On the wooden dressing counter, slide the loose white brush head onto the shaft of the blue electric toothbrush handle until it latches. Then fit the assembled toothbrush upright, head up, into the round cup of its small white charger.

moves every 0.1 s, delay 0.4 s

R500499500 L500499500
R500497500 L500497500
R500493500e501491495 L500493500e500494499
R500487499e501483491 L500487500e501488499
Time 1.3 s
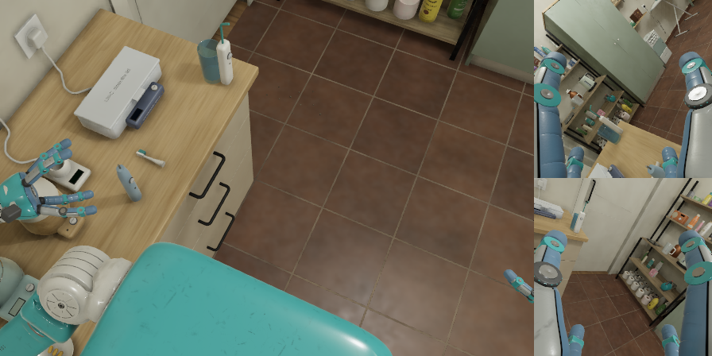C564 R609709314457506590587528540126t500427623i572500623m500572623r428500623e599757228 L411701350589508546546500411126t500573623i573500623m500427623r427500623e364747275

R500481499e501477491 L500482499e501482499
R500477500e502475493 L500477499e499479500
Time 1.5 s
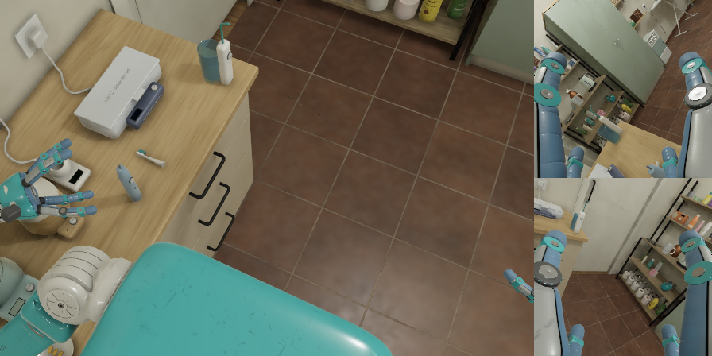C564 R609709314457506590587528540126t500427623i572500623m500572623r428500623e599757228 L411700350589508546546500411126t500573623i573500623m500427623r427500623e364747275

R500473500e504472494 L500472500e496475501
R500473500e503473495 L500473500e496475501
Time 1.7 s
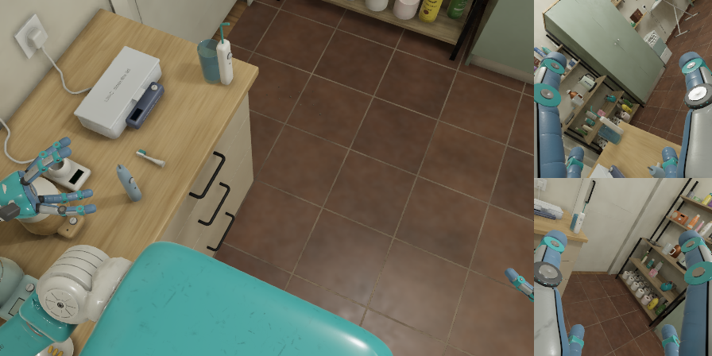C564 R609707314457506590587528540126t500427623i572500623m500572623r428500623e600756228 L411699350589508545546500411126t500573623i573500623m500427623r427500623e364746275

R500475500e502475496 L499475500e498477501
R500477500e501477497 L499477500e499479500
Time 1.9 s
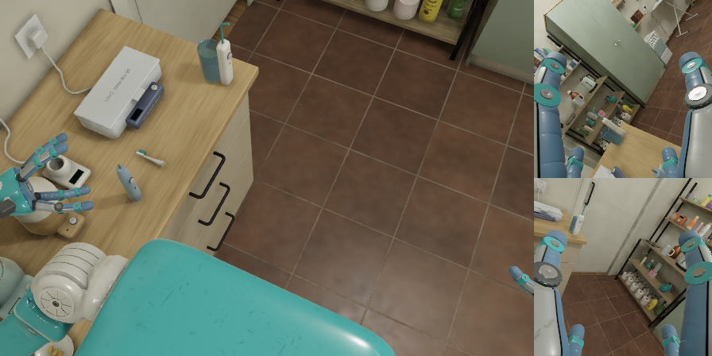C564 R609703314456506590587528540126t500427623i572500623m500572623r428500623e600751226 L411694350589508546546500411126t500573623i573500623m500427623r427500623e364742275

R500479500e500479497 L500479500e500480500
R500479500e500479497 L500479500e500481500
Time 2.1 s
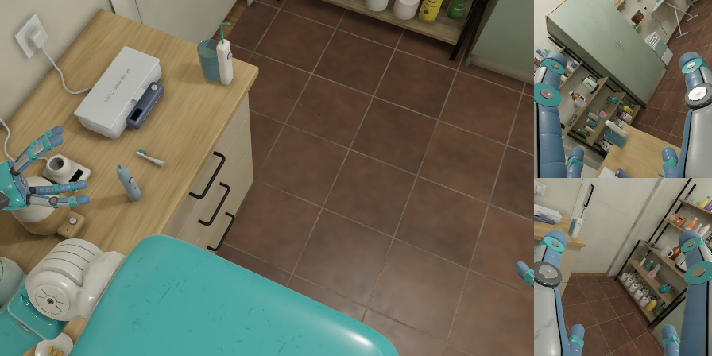C564 R609697314457506590587528540126t500427623i572500623m500572623r428500623e601745225 L411688350589508546546500411126t500573623i573500623m500427623r427500623e363736275

R500478500e500478497 L500478500e500480500
R500478500e500477497 L500478500e500479500
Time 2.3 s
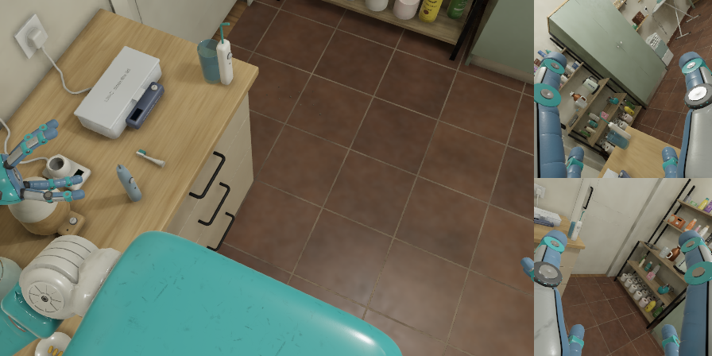C564 R609692314456506590587528540126t500427623i572500623m500572623r428500623e601739224 L411683350589508546546500411126t500573623i573500623m500427623r427500623e362731275

R500479500e500478497 L500478500e500479499
R500479500e500478497 L500479500e500480499
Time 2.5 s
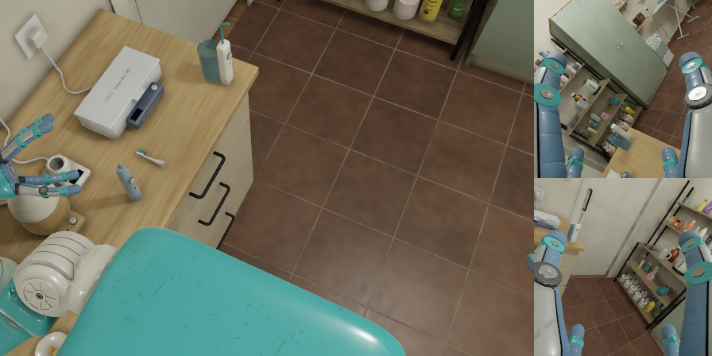C564 R609687314456506590587528540126t500427623i572500623m500572623r428500623e602734223 L411679350589508546546500411126t500573623i573500623m500427623r427500623e362727275

R500479500e500479498 L500480500e501481499
R500479500e500479498 L500479500e501481500
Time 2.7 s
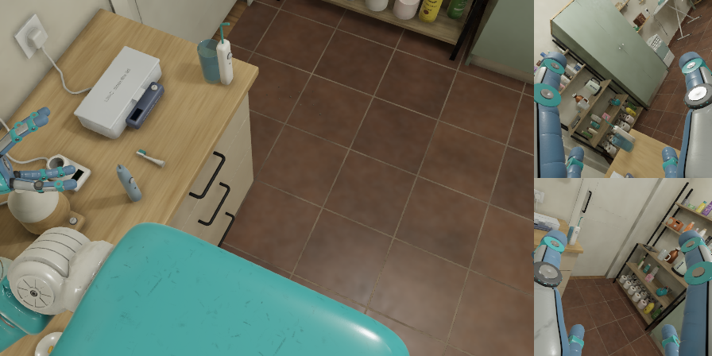C564 R609683314456506590587528540126t500427623i572500623m500572623r428500623e602729223 L411674350589508546546500411126t500573623i573500623m500427623r427500623e362722276

R500479500e500478497 L500478500e500480500
R500478499e500478497 L500478500e500479500
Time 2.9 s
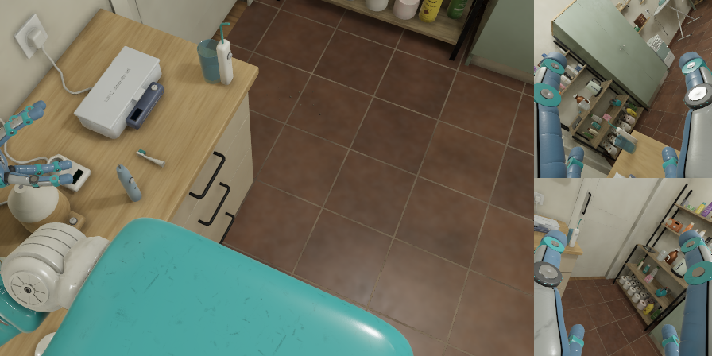C564 R609678314456506590587528540126t500427623i572500623m500572623r428500623e602724222 L411670350589508546546500411126t500573623i573500623m500427623r427500623e362718275

R500480499e499479497 L500480500e502481499
R500484500e497480497 L500484500e505483497
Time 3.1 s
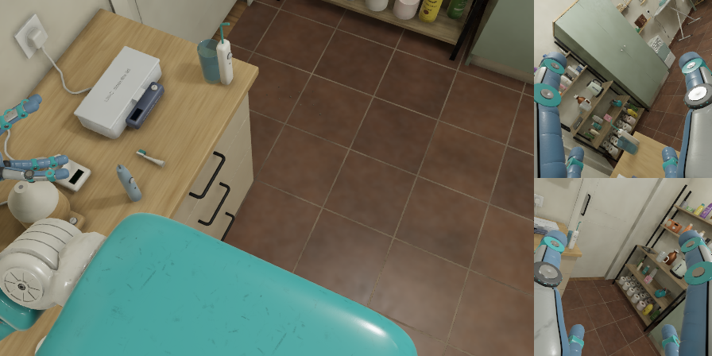C564 R609674314456506590587528540126t500427623i572500623m500572623r428500623e602720222 L411666350589508546546500411126t500573623i573500623m500427623r427500623e362713275

R500490500e497486496 L500490500e505489497
R500495500e499494497 L500495499
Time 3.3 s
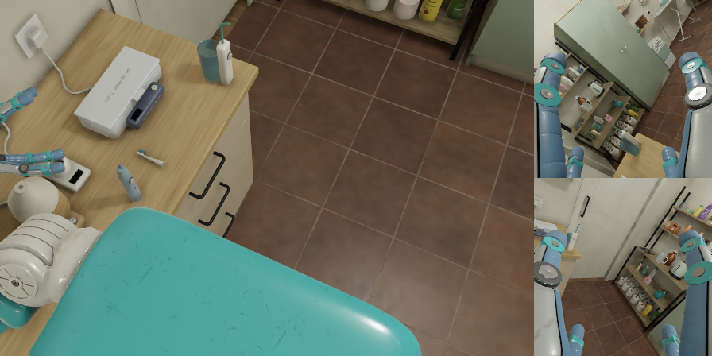C564 R609670314456506590587528540126t500427623i572500623m500572623r428500623e602715221 L411661350589508546546500411126t500573623i573500623m500427623r427500623e362709275

hold
L500498500
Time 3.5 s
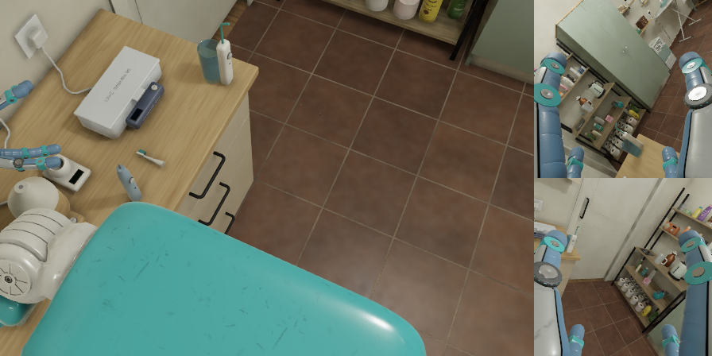C564 R609666314456506590587528540126t500427623i572500623m500572623r428500623e602710221 L411657350589508546546500411126t500573623i573500623m500427623r427500623e362705275

hold
hold
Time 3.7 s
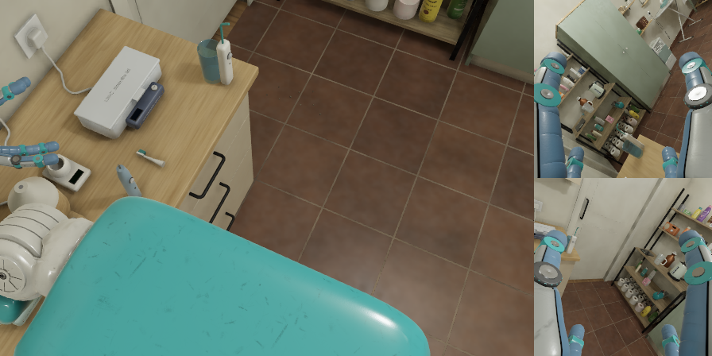C564 R609664314456506590587528540126t500427623i572500623m500572623r428500623e601707220 L411656350589508545546500411126t500573623i573500623m500427623r427500623e363702275

L499507503505500505500t500495500i495500500m500505500r505500500
L497517507512501511500t500488500i488500500m500512500r512500500
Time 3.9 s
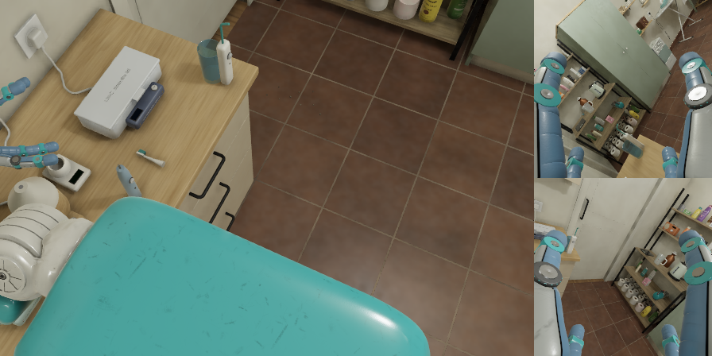C564 R609664314456506590587528540126t500427623i572500623m500572623r428500623e601706219 L411656350589508546546500411126t500573623i573500623m500427623r427500623e363702275

L496526511518502517500t500488500i488500500m500512500r512500500
L495531513522503521500t500490500i489500500m500511500r511500500
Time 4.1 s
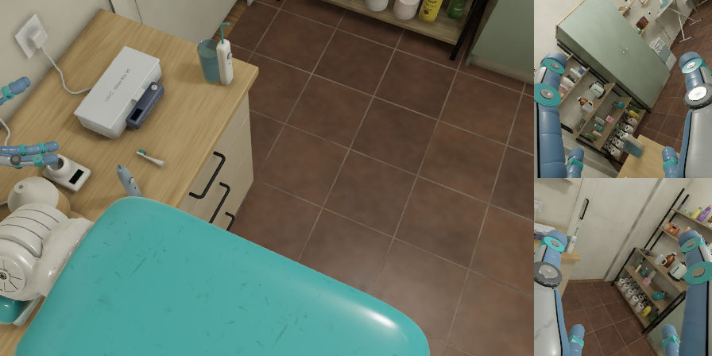C564 R609664314456506590587528540126t500427623i572500623m500572623r428500623e602706220 L411656350589508546546500411126t500573623i573500623m500427623r427500623e363702275

L495532514523505523500t500494500i489500500m500511500r511500500
L495531514524506523500t500495500i489500500m500511500r511500500
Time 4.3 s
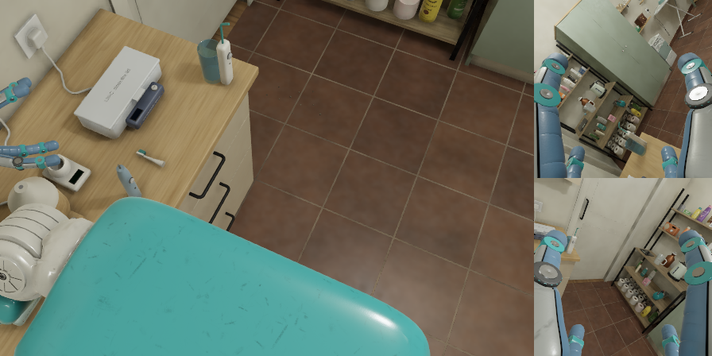C564 R609664314456506590587528540126t500427623i572500623m500572623r428500623e602706220 L410658351588510546545507411126t500570623i570500624m500430624r430500624e363702275

L496530514524507523500t500495500i489500500m500511500r511500500
L497529513524507523500t500494500i489500500m500511500r511500500
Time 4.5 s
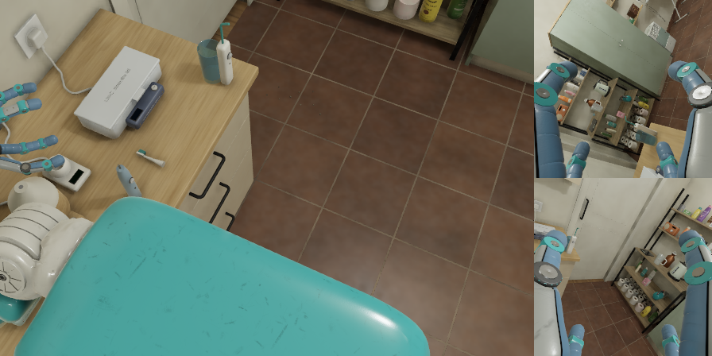C564 R609664314456506590587528540126t500427623i572500623m500572623r428500623e602706220 L410665354588515546541526413109t500561623i561500623m500439623r439500623e366706278

L497527513524508522500t500493500i489500500m500511500r511500500
L497526514524510522500t500492500i488500500m500512500r512500500
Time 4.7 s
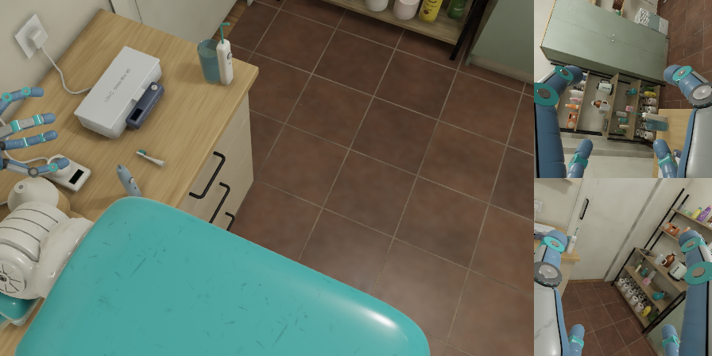C564 R609664314456506590587528540126t500427623i572500623m500572623r428500623e602706220 L409672357586522545531547418098t500557624i555500624m500445624r445500624e368710281

L499525514524511521500t500491500i488500500m500512500r512500500
L500523514524511521500t500491500i488500500m500512500r512500500
